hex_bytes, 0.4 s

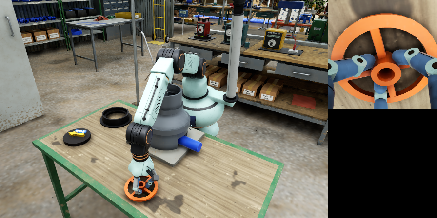R -81 707 632, 0 100 -1, -99 0 -14, 28, tips 0 -19 144, 22 10 146, -21 9 146. Base. Camera 732, 0 49 87, 100 -1 0

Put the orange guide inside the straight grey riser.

7F97F768A800800800EA18008677BA7817BE78F8777C07A0800800800
